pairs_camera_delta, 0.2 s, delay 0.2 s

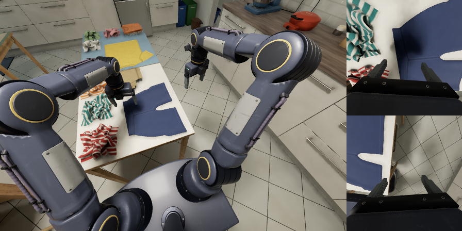R 111 -177 673, 0 55 83, 81 -48 32, 95. L -253 -65 671, 0 55 83, 99 -13 9, 95. Base. Head -23 57. Camera 1441, 0 -55 -84

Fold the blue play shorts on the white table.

R: position x=-43 y=-8 z=+35 rotation rx=+0.5 ry=-8.9 rz=-13.6 grip=-10 | L: position x=-9 y=-3 z=+17 rotation rx=+0.2 ry=+9.3 rz=+14.3 grip=-10 | base forward=+0 left=+0 turn_left=+0.0
